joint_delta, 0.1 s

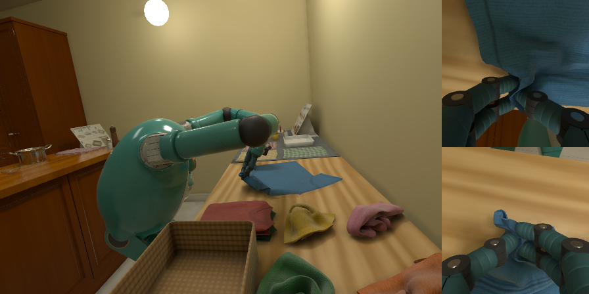R joints 121 54 -78 103 126 -94 -14, 386 -70 850, -50 2 -87, 2 100 1, 0, tips 0 -6 144, 12 8 146, -12 9 146. L joints 121 69 -89 99 -57 98 -37, 428 207 823, -51 2 -86, -4 -100 0, 0, tips 0 7 145, 12 -5 146, -12 -5 146. Torso joints 321. Base. Camera 301 -1035 1156, 0 98 -18, 99 -2 -12

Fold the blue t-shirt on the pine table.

R496513492570492541541501t500529480i500475486m500477487 L493516500540490478516500t500468479i500524486m500525486 T503 B500500500
